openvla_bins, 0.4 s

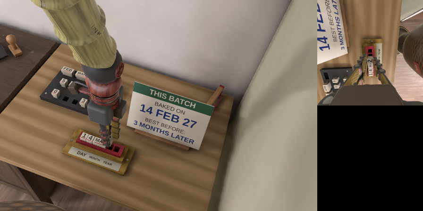R -138 86 799, -9 62 78, -33 73 -61, 19. Camera 785, 8 -61 -79

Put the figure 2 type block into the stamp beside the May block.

128 131 130 128 128 128 1
